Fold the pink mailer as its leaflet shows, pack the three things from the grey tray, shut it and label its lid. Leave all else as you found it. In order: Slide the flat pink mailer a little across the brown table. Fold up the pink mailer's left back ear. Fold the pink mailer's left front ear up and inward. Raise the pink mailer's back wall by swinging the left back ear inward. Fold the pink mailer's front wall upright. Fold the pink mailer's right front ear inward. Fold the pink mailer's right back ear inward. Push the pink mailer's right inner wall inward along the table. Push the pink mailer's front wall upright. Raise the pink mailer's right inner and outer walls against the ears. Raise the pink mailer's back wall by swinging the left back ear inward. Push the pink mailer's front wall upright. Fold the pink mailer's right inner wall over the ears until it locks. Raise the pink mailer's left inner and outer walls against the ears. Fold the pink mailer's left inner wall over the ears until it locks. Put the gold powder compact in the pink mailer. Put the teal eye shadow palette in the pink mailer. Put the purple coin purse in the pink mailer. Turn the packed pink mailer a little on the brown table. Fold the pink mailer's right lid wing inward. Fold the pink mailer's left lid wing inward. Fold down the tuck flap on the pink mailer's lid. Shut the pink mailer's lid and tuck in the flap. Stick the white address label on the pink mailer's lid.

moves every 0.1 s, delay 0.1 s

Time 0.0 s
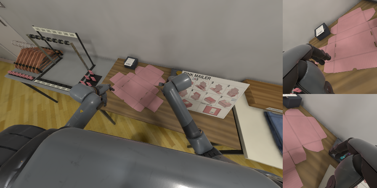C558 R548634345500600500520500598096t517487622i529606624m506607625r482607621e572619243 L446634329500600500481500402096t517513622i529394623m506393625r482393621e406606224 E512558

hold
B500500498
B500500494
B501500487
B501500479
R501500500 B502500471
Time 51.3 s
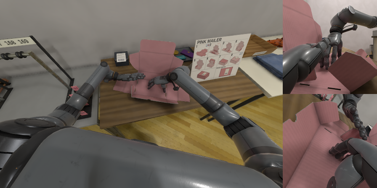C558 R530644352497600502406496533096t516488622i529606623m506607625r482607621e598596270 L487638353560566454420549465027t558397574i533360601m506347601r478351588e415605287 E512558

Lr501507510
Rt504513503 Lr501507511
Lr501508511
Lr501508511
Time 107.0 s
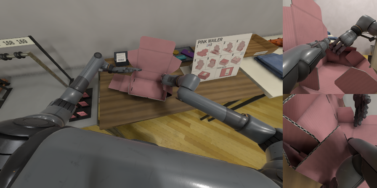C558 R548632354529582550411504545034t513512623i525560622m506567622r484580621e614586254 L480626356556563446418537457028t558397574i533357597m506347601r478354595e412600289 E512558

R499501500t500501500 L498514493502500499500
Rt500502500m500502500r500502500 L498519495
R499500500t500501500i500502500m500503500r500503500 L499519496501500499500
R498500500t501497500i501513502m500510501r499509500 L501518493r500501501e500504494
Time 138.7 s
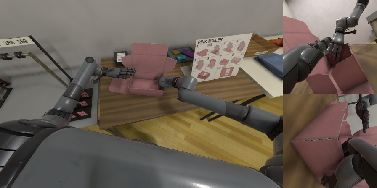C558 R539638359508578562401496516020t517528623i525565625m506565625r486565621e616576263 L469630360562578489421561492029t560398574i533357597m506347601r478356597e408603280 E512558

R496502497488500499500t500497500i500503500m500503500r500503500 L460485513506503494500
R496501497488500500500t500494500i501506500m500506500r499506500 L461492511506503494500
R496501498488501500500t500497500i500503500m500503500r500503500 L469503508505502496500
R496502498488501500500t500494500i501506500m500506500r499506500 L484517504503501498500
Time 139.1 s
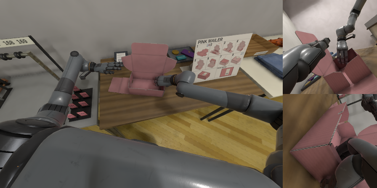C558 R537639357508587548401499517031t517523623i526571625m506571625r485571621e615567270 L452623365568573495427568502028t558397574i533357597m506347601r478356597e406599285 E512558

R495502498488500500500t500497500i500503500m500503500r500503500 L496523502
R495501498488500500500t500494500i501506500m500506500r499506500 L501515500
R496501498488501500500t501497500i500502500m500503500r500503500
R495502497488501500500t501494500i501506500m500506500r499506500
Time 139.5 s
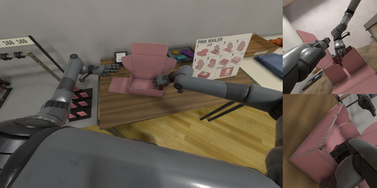C558 R535639355508594532402503518042t516518623i526576625m506576625r485576621e611562276 L448630366570571496429570504028t558397574i533357597m506347601r478356597e408598288 E512558

R495502498488500500500t500497500i500503500m500502500r500503500
R495502498488500500500t500493500i501507500m500506500r499506500
R496502498488501500500t500497500i500503500m500502500r500502500
R496502499488501500500t500492500i501506500m500507500r499506500
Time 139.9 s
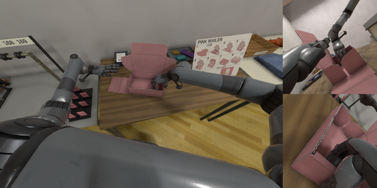C558 R533640354508599514402506517052t517512623i527581625m506581625r484582621e607561281 L448630366570572496428570504028t558397574i533357597m506347601r478356597e408598288 E512558

R495504499490500500500t500496500i500502500m500503500r500503500
R496509499493500500500t500492500i501505500m500506500r499506500
R497515499496500500500t500496500i500503500m500503500r500503500e492505505
R497519500498500500500t500494500i500505500m500505500r500505500
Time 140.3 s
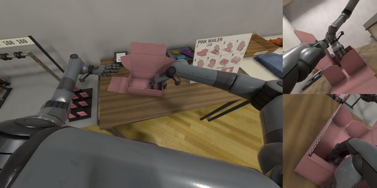C558 R532642353508600500402508517065t517505623i527586625m506587625r484587621e603563285 L448630366570572496428570504028t558397574i533357597m506347601r478356597e408598288 E512558

R498522499i501506500m500506500
R499523499i501508500m500507500
Ri501510500m500508501 L499503504
R499522499t501502500i501511500m500507501 L498503504
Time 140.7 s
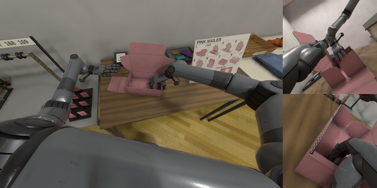C558 R530643355505600500402505517072t516498623i527585624m506588624r483591621e601564288 L448630367570572496428570505028t558397574i533357597m506347601r478356597e408598289 E512558

Rt500503500i501513500m500507501
Rt500504501i501514500m500508501 Lt501501500i500501501
Rt500504500i501515499 Lt516514508i499507508m500505505r500501501
Rt500504501i502517499m500507501 Lt523541526i498515515m500515513r501508508
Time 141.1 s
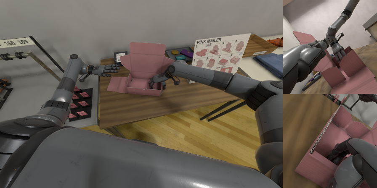C558 R530643355505600499402505517072t517499623i527584625m506590624r483592621e601564287 L447630367570572496428570505028t558397574i533357597m506347601r478356597e408598289 E512558

Rt500504500i502518498m500507501 Lt508571543i497530523m500531520r502516514
Rt499503501i502520498 Lt468590544i497530520m500534516r503524518
Ri502521497 Lt443580527m500529510r503528516
Rt499502500i502522497 L500503504t448552508m500517504r502520510
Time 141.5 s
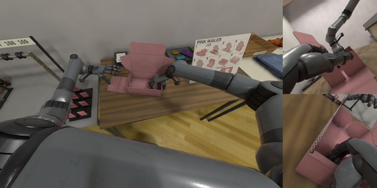C558 R531643355505600499402505517069t517502623i527585625m506591624r483592621e601564287 L447630367570572496428570505064t572459614i530383619m506375620r480371610e408598289 E512558

Rt500502500i502516497 Lt473524498m500509502r501513505
R503521497i499494501m500504503 Lt488511497
Ri499493502m500502503r500499500 Lt494505498
Rt500506500i499490502m500497502r500497500 L502502503i500501500
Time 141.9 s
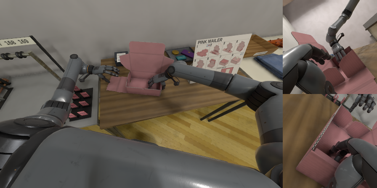C558 R530644355504600501402504517080t517503624i529605623m506594623r483592621e602565287 L448630367570572496428570505096t522510623i529393623m506392624r482392621e408598289 E512558

Rt500507500i500494502m500496502
R504520497
L500502503
Rt500502501
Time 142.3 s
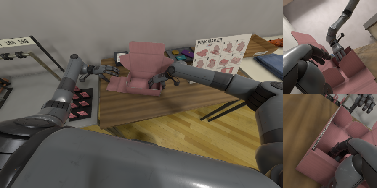C558 R530644355503600501401503517072t517507623i528600624m506593623r484589621e602565287 L448630367570572496428570505096t517513622i529394623m506393624r482392621e408598289 E512558

Rt500499501i500496501
Rm500497502
R503520497t500499500 L499502503
Rt500504500i500494501m500496502
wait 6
Rt500502500i500495501
Rt500501500i500496501
Rt500499500
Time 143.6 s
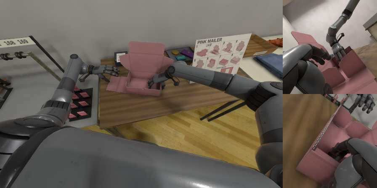C558 R530644355503600501402503517073t517506624i528599625m506594623r484589621e602565287 L448630367570572496428570505096t517513621i529394623m506393624r482392621e408598289 E512558

Ri500497501m500497502
Rt500498500
Rt501500500
Rt500503501i500496501
Rt500505501i500495501m500496502
hold
Rt500504500
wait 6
R504520497497500493500t500501500
R505520497497500491500t500499500i500496500
R506521497497500488500m500497501
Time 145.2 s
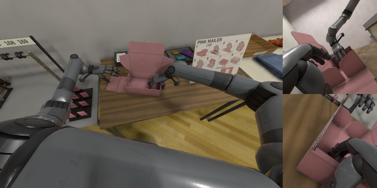C558 R530644355503600501401503517072t517508624i528599625m506594623r484589621e601565287 L448630367570572496428570505096t517513621i529394623m506393624r482392621e408598289 E512558

R508521496496501487500m500496502
R509521496496501486500i500495501m500496502
Rt501500500 L501502503
hold
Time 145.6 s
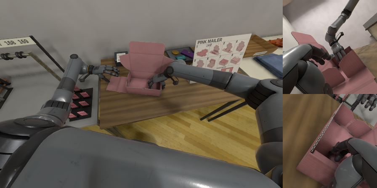C558 R530643355510599500402510518076t516506624i529602623m506596623r484589621e601563288 L448630367570572496429570505096t517513622i529394623m506393624r482392621e409598289 E512558

hold
Rt500502500i499493502m500493502r500499500
hold
R509522497
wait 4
Rt500500501
hold
hold
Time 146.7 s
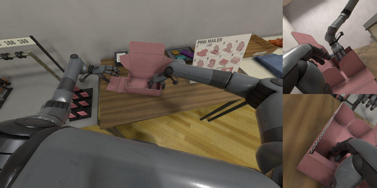C558 R530643355511599500402511517077t517506624i529602624m506596623r484588621e601563288 L448630367570572496429570505096t517513621i529394623m506393624r482392621e409598289 E512558

Rt500505500i499491502m500492502
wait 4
Rt500502500
hold
hold
Rt500501500
Rt500499500i499492502m500493502
Rt500498500
Rt500498500i499493501
Rt500498500
Rt501500500 L494505505499499501500
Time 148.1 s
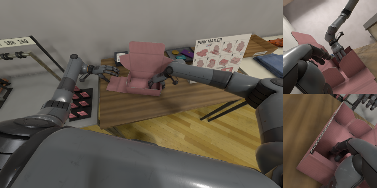C558 R530643355511599500402511517075t517507624i529602624m506596623r484588621e601563288 L448630367570572496429570505096t517513621i529394623m506393624r482392621e409598289 E512558

R509521497t500501500 L485509507499498502500
Rt500501500 L486508506
L494505504
Rt500499500
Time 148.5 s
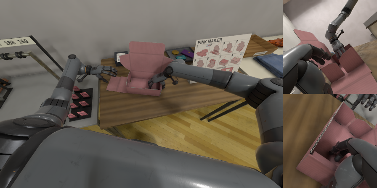C558 R531643354511599500402511517076t517507624i529602623m506596623r484588621e601562288 L443632368569573497428569503096t517513621i529394623m506393625r482392621e408597290 E512558

Rm500494502
Ri499494502
hold
Rt500501500i499493502 L501502503
Rt500503500i499492502m500493502 L502503504
Rt500505500i499491502m500492502 L502504505
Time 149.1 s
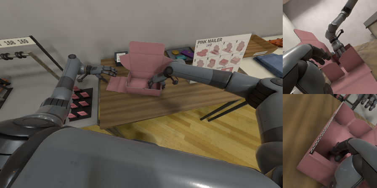C558 R530643355511599500402511517077t517506624i529602624m506596623r484588621e601562288 L443632368569573497427569503096t517513621i529394623m506393625r482392621e408597291 E512558

hold
L501502503
Rt500500501r500499500
Rt500499500i499492501
Rt500498500
hold
